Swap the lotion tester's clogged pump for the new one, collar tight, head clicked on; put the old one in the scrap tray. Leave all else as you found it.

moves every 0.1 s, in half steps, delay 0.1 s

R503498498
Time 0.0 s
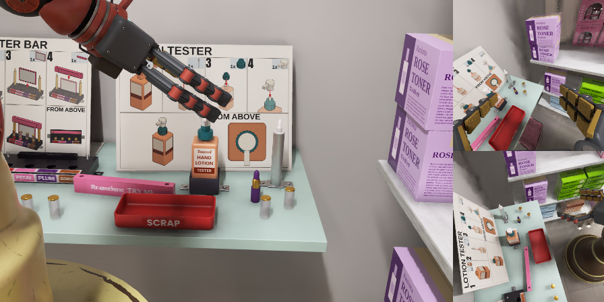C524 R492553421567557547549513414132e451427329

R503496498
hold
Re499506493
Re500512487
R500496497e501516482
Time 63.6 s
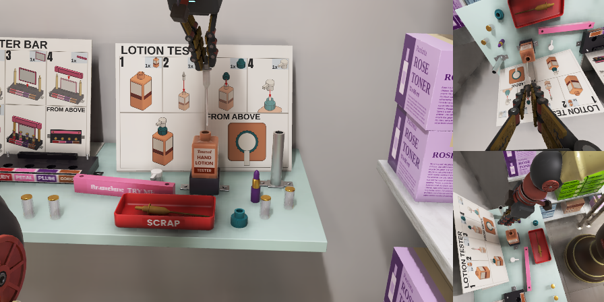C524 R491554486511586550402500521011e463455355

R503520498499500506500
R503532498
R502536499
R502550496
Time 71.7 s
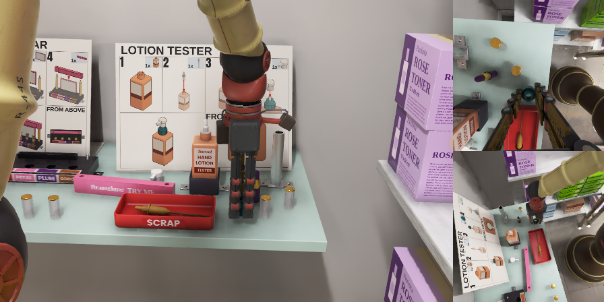C524 R510614450500600500511500401030e480475377

R492390506500458500500
R488388514498454501500
R483392524497452500500
R471408544499448498500
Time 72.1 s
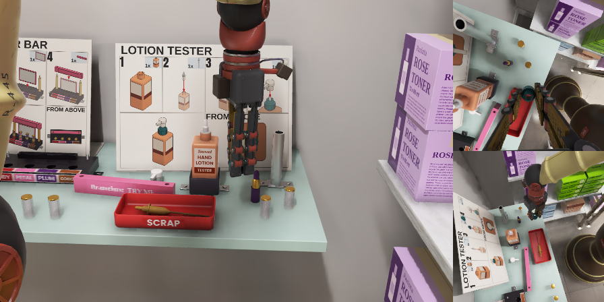C524 R508592452500600501540501408030e476467369

R456428560500446500500
R445456579500450500500
R440480588500454500500
R438496587500460500500
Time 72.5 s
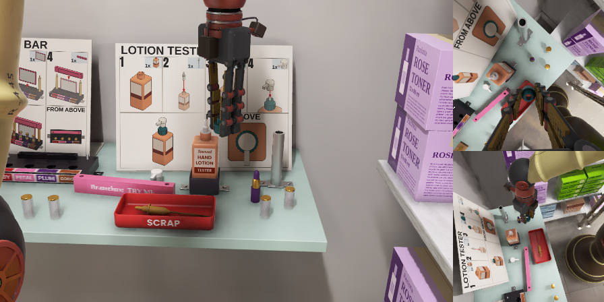C524 R499579465501600500569500428030e472465372

R445500579501464502500
R459498558501474502500
R473496537503482500500
R487496516
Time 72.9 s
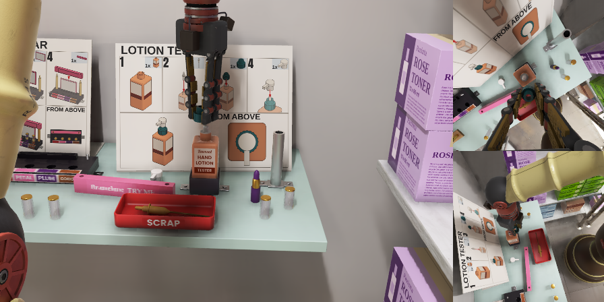C524 R489580480500600499584499445030e469473383

hold
R502496496501500502500
R503498498
hold
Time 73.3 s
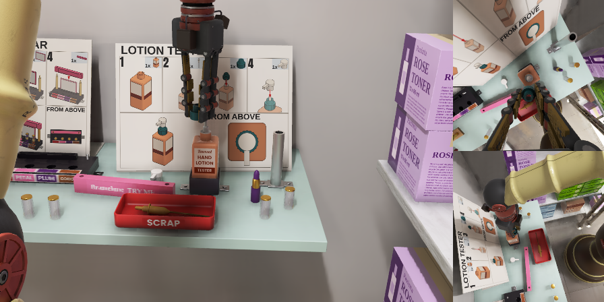C524 R488580482500600500585500448030e468473384

hold
hold
hold
hold
hold
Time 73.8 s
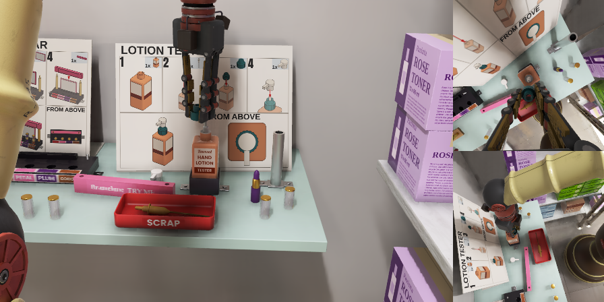C524 R488580482500600500585500447030e468473384

hold
R502498496
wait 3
R510496513
R519498524
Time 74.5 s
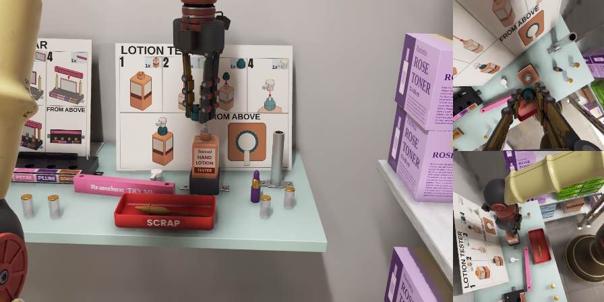C524 R488580482500600500585500447030e468473384

R521514527
R516532518
R508538507
R502532499
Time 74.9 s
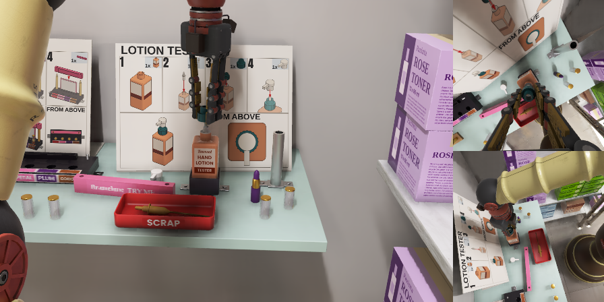C524 R492583487500600500585500448030e471478389

R499526496
R499520496
R500512497
hold
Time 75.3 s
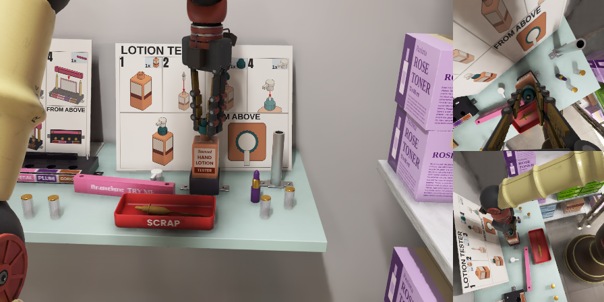C524 R492589487500600500585500447030e471480390

hold
R500506497499500498510
R500506497499500498507
hold
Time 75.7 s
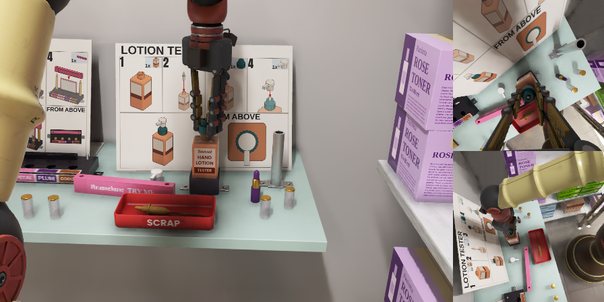C524 R492589487500600500585500448030e471481391

R500506497500500500500
hold
hold
hold
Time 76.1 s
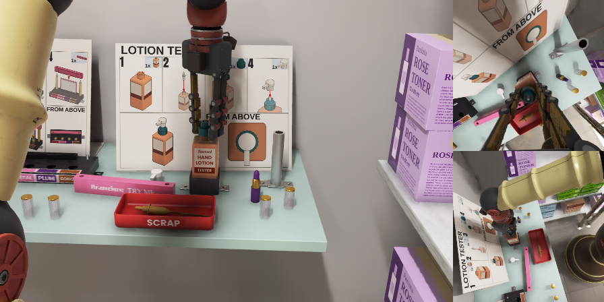C524 R492591487500600500585500448037e471481391

hold
hold
R502498499500500500463
hold
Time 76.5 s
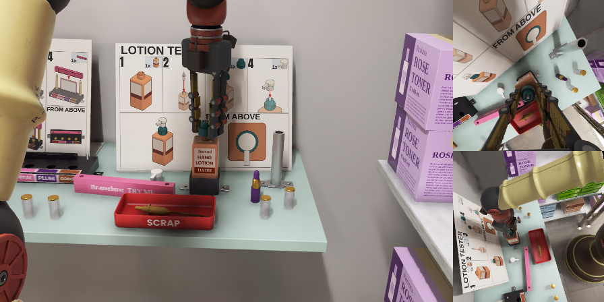C524 R492590487500600500585500448037e471481391

R500496497
hold
hold
hold
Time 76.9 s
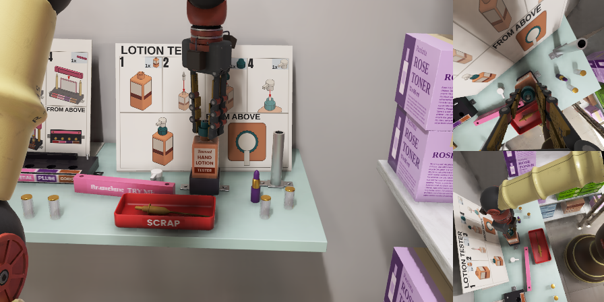C524 R492590487500600500585500448033e471481391

hold
hold
hold
hold
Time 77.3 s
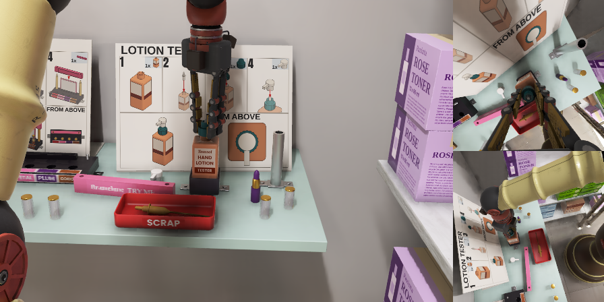C524 R492590487500600500585500448030e471481391

hold
hold
R500498497500544500500
R500498497501588502500
R500498497501612502500
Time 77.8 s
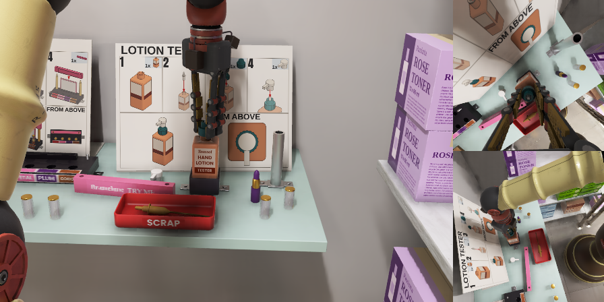C524 R492590487500600500573500432030e471481391

R500498497501614502500
R500498497501614502500
R499498498501614502500
R500498500501614502500
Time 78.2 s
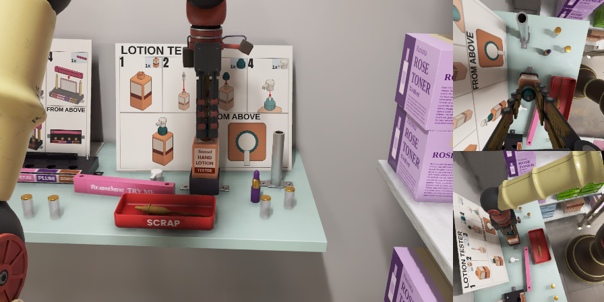C524 R492590487500600499503499400030e471481391

R500498500503614500500
R500498497503614500500
R502498499503614500500
R502498499503612500500
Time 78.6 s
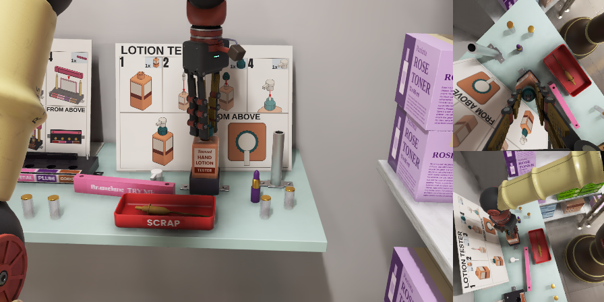C524 R492590487500600499430499429030e471481391

R502498499503612500500
R502498499503614500500
R502498499502614499500
R502498499502614499500
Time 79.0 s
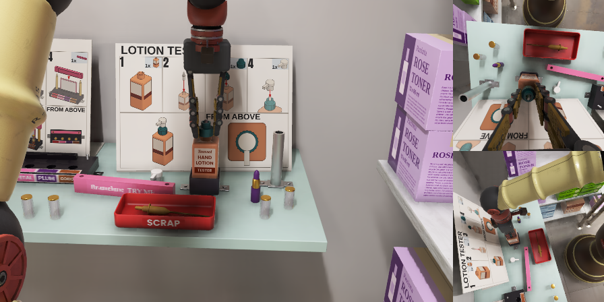C524 R492591487500600499400500500030e471481391

R502498499502614499500
R502498499502614499500
R502498499502614499500
R502498499502614499500
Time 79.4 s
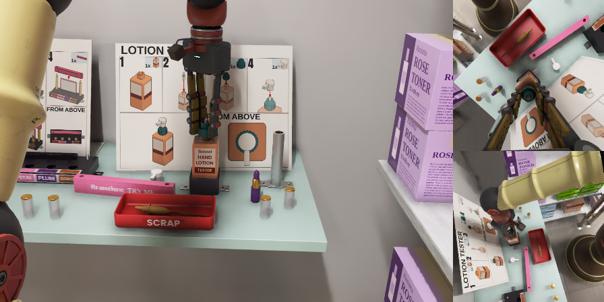C524 R492591487500600499431500572030e471481391

R503498498502612499500
R503498498502612499500
R503498498502614499500
R503498498502614499500
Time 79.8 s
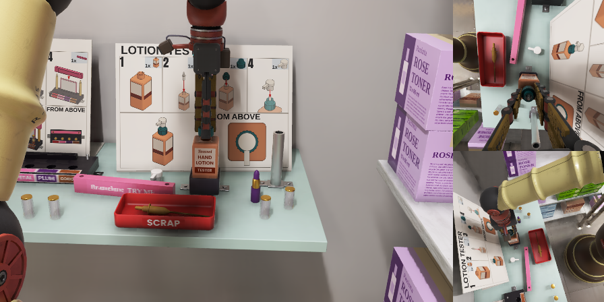C524 R492591487500600499503501600030e471481391

R503498498502614499500
R503498498502614499500
R503498498502614499500
R502498496502614499500
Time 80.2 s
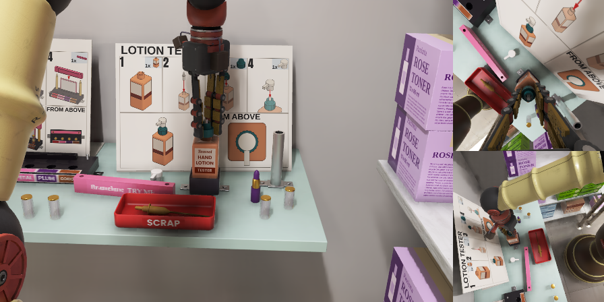C524 R492591487500600500574500567030e471481391

R502498496500606500510
R502498496500568500508
R502498496502528499500
hold
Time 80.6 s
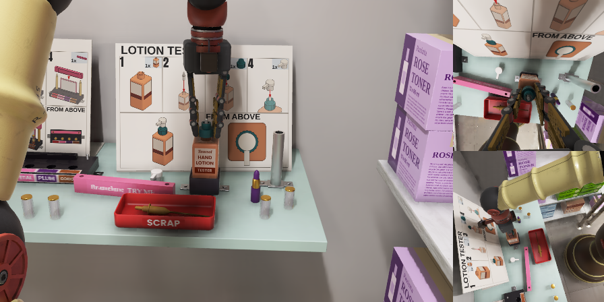C524 R492591487500600500599500514030e471481391

hold
R500496500
R500496500500492500500
R499496498500456500500
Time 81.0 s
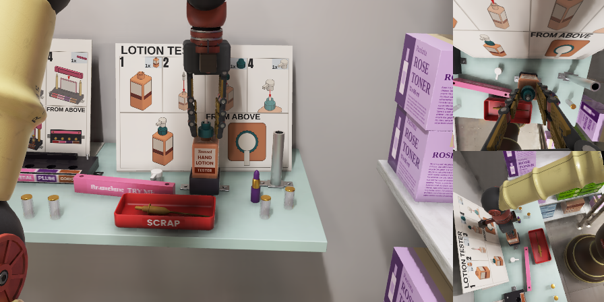C524 R492591487500600500599500513038e471481391

R500496497500414500500
R500496497500392500500
R500498497500386500500
R500498497499386498500
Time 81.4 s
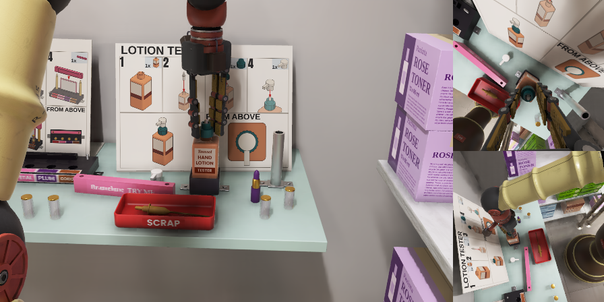C524 R492591487500600500575500566038e471481391

R500498497499386498500
R500496497500388500500
R500496497500386500500
R502496496500386500500
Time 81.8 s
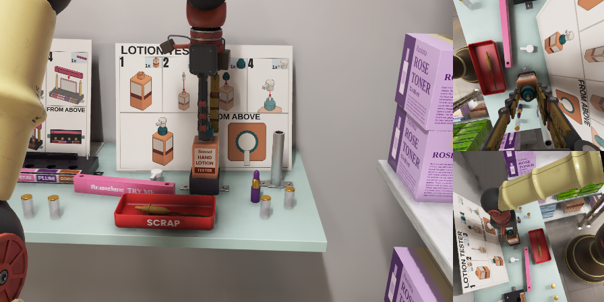C524 R492591487500600500505500600038e471481391

R500496497500386500500
R500496497500388500500
R500496497499388498500
R500498497499386498500
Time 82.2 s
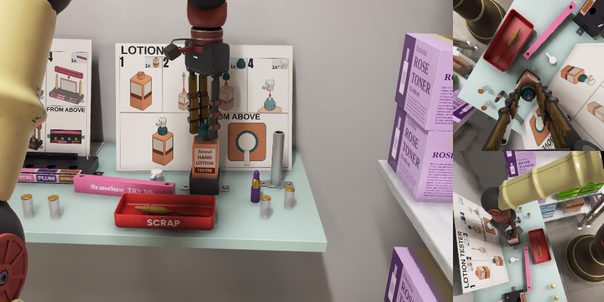C524 R492591487500600500432500573038e471481391

R500498497500386500500
R500496497500386500500
R500496497502386499500
R500496497502386499500
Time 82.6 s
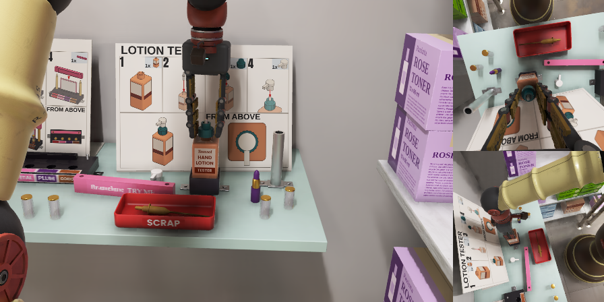C524 R492591487500600500400500502038e471481391

R500496497500388500500
R502496499499388498500
R502498499499386498500
R500498497500386500500
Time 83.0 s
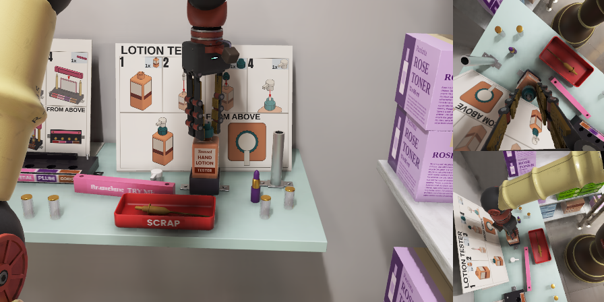C524 R492591487500600500429500430038e471481391

R499496496500386500500
R500496497502388499500
R500496497502388499500
R500496497500386500500
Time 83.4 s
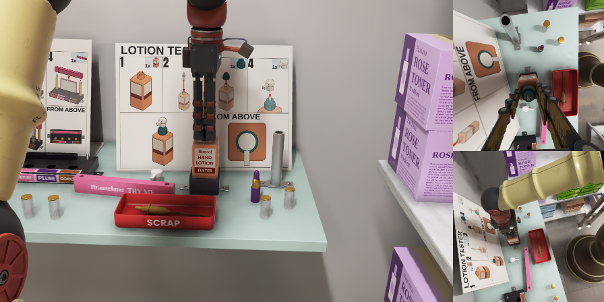C524 R492591487500600500501500400038e471481391

R500496497499386498500
R500498497499386498500
R500498497500394500500
R500496497500432500500
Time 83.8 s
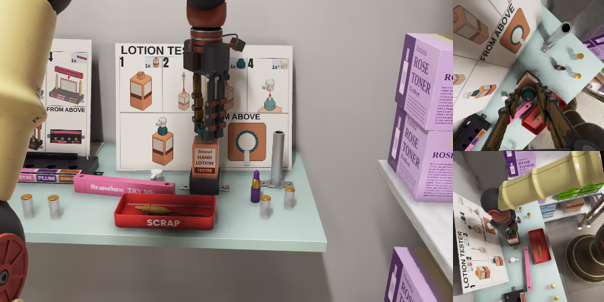C524 R492591487500600500572500431038e471481391

R500496497500472500500
hold
R500496497500500500462
hold
R500496497
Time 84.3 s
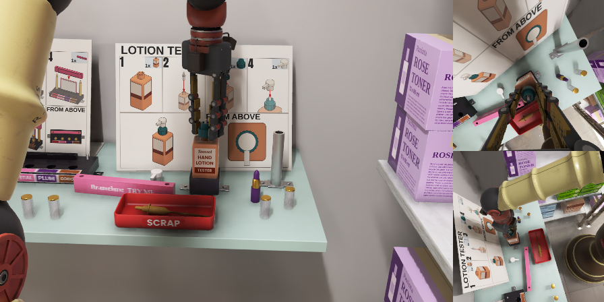C524 R492591487500600500585500448038e471481391

hold
hold
hold
hold
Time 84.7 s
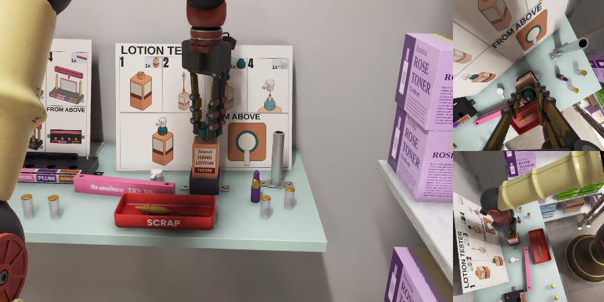C524 R492591487500600500585500448030e471481391

hold
hold
hold
R500498497501544502500
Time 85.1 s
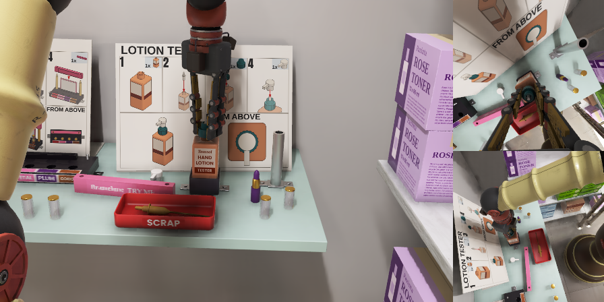C524 R492591487500600500585500448030e471481391

R500498497501590502500
R500498497501612502500
R500498497501614502500
R500498497501614502500
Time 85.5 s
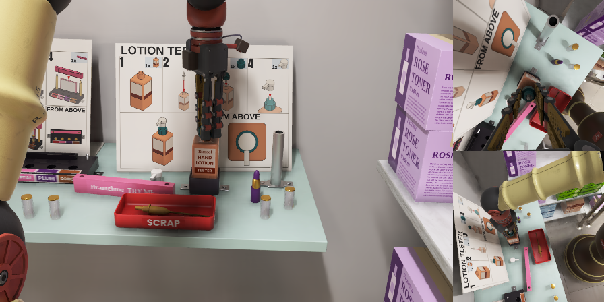C524 R492591487500600500542500409030e471481391

R502498499501614502500
R500498500501612502500
R500498500503614500500
R500498497503614500500
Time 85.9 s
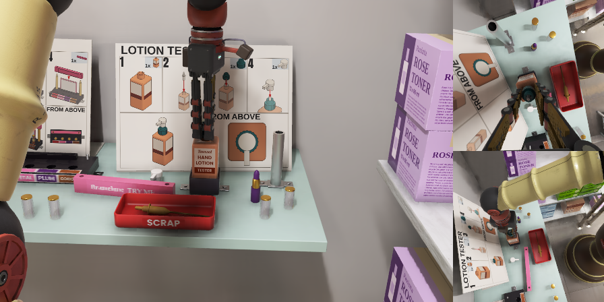C524 R492591487500600499464499407030e471482391

R500498497503614500500
R502498499502614499500
R500498500502614499500
R500498500502612499500
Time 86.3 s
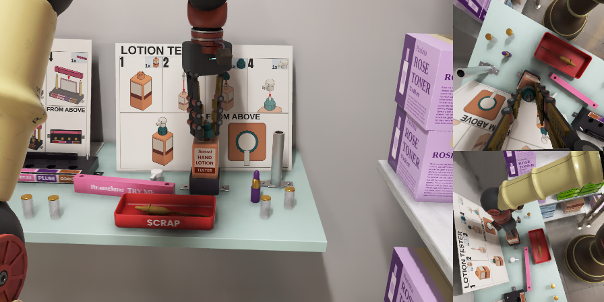C524 R492591487500600499408499462030e471482391

R502498499502612499500
R502498499502614499500
R502498499502614499500
R502498499502614499500
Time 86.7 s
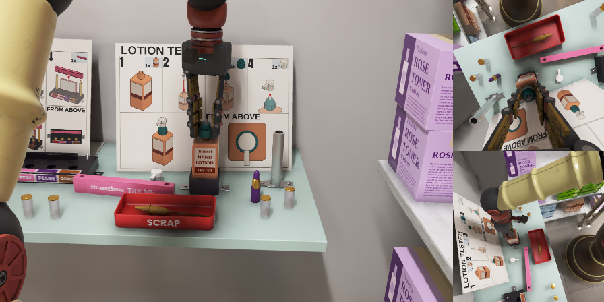C524 R492591487500600499408500539030e471482391

R502498499502614499500
R502498499503614500500
R502498499503612500500
R503498498503612500500
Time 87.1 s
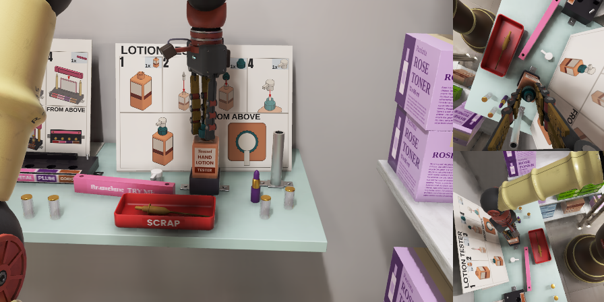C524 R492591487500600499464500593030e471482391

R502498499502614499500
R502498499502614499500
R502498499502614499500
R503498498503614500500
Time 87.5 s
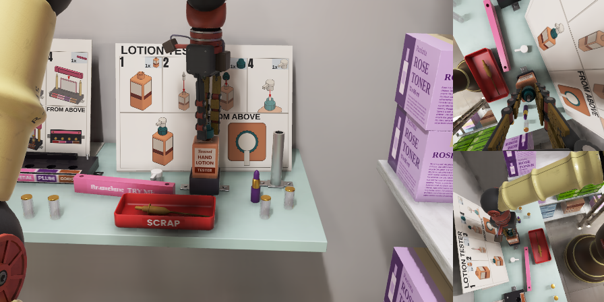C524 R492592487500600499542500591030e471482391

R503498498503614500500
R503498498503614500500
R503498498500606500510
R502498496500568500508
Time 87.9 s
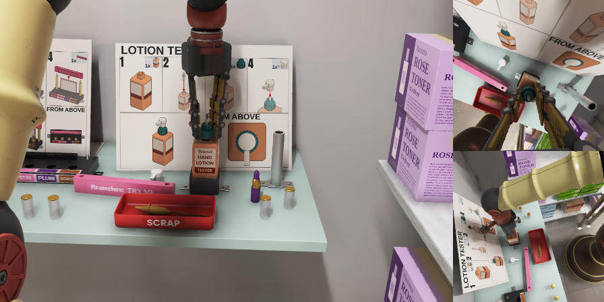C524 R492592487500600500594500533030e471481391

R500498497502528499500
hold
hold
hold
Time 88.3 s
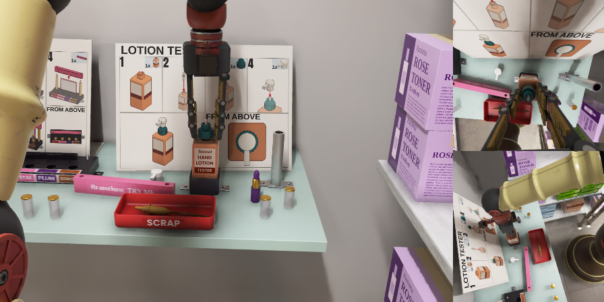C524 R492592487500600500599500513038e471481391

R500496497500492500500
R500496497500456500500
R500496497500414500500
R500496497499392498500
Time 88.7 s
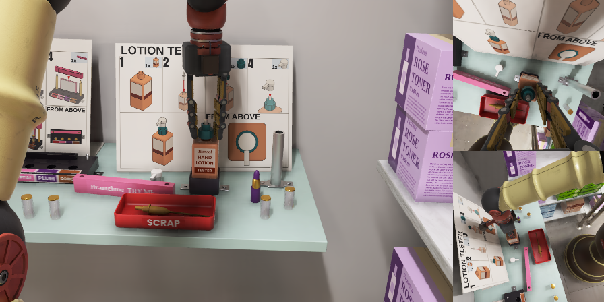C524 R492592487500600500595500532038e471481391

R500496497499386498500
R500496497500386500500
R500496497500386500500
R502496496500388500500
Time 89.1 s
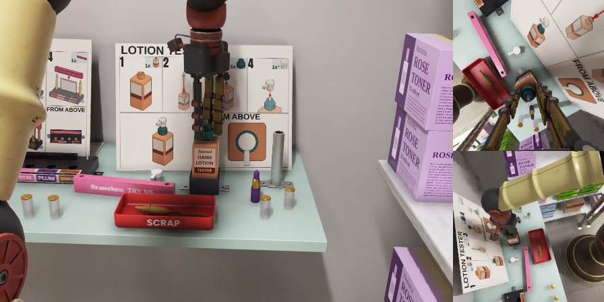C524 R492592487500600500543500590038e471481391

R500498497499386498500
R500498497499386498500
R499498498500386500500
R500496497500388500500
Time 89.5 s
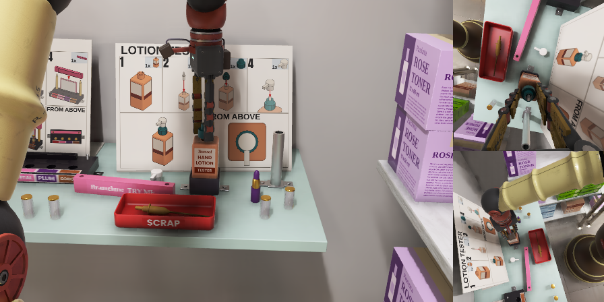C524 R492592487500600500465500594038e471481391

R502496496500388500500
R500496497500386500500
R500496497500386500500
R502496499499386498500
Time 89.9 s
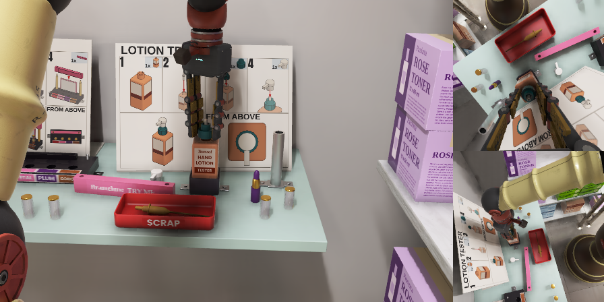C524 R492592487500600500409500541038e471481391

R502496499500386497500
R500498497500386500500
R499498496500388500500
R500496497500388500500
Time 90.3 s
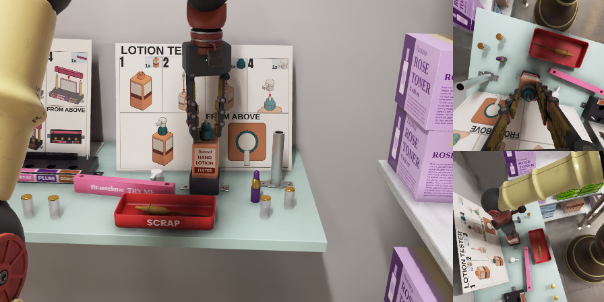C524 R492592487500600500407500463038e471481391

R500496497502386499500
R500496497500386500500
R500498497499386498500
R502496499499388498500
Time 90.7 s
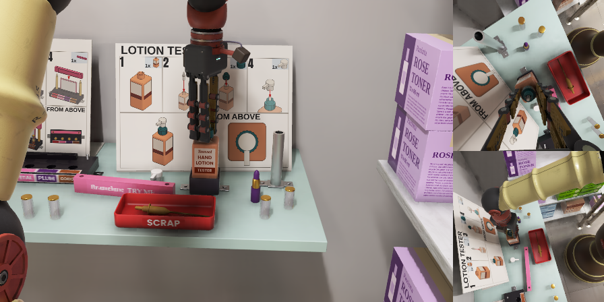C524 R492592487500600500462500407038e471481391

R500496497500388500500
R500496497500386500500
R500496497502386499500
R500496497502386499500
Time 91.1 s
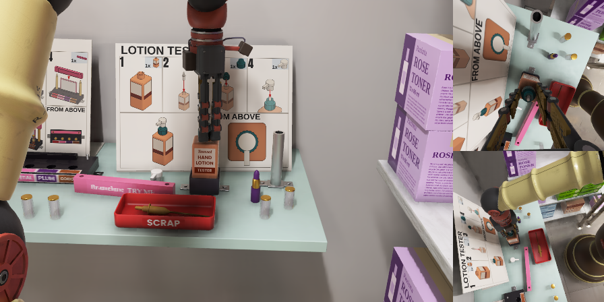C524 R492592487500600500540500408038e471481391

R500496497500394500500
R500498497500432500500
R500498497500472500500
hold
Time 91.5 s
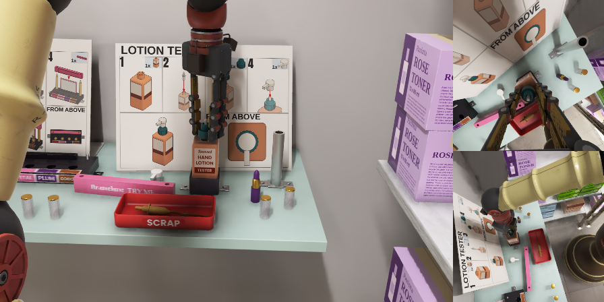C524 R492592487500600500585500447038e471481391

R500496497500500500462
hold
hold
hold
hold
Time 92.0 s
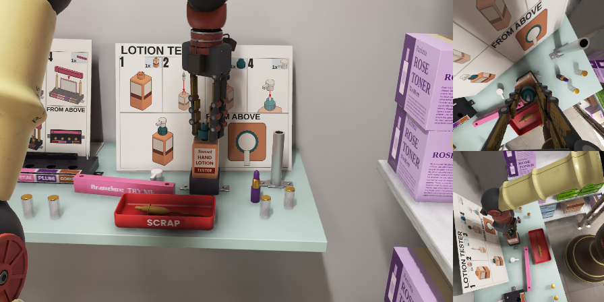C524 R492592487500600500585500448036e471481391

hold
hold
hold
hold
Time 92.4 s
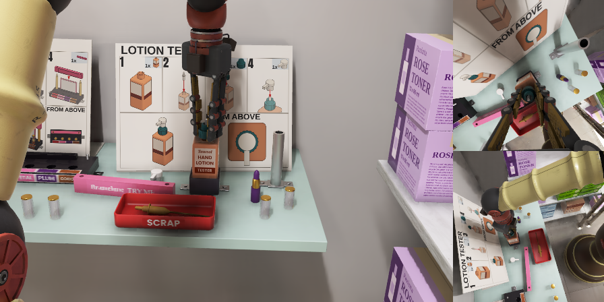C524 R492592487500600500585500448030e471481391

hold
R500496497500544500500
R500496497500590500500
R500496497501612502500
